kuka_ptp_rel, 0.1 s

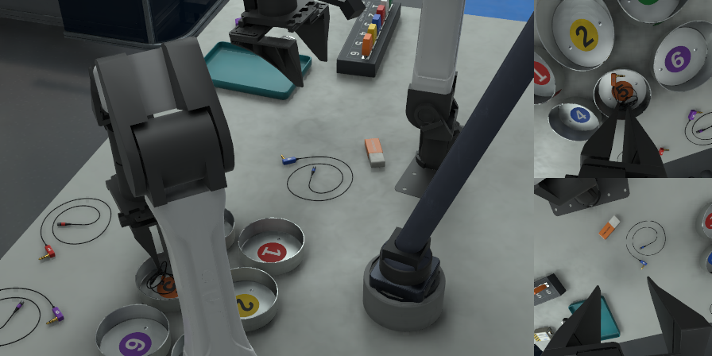R joints 12 -2 102 85 89 12, 251 -249 146, -9 -1 -100, 1 100 -1, 75. L joints 40 18 102 60 90 4, 289 105 41, 0 0 -100, 59 81 0, 13. Camera -230 690 781, 40 -67 -62, -87 -48 -5

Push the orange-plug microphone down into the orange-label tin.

L: PTP_REL {A1 0.00, A2 0.00, A3 1.65, A4 -1.01, A5 0.00, A6 0.03}
L: GRIP(12.7)
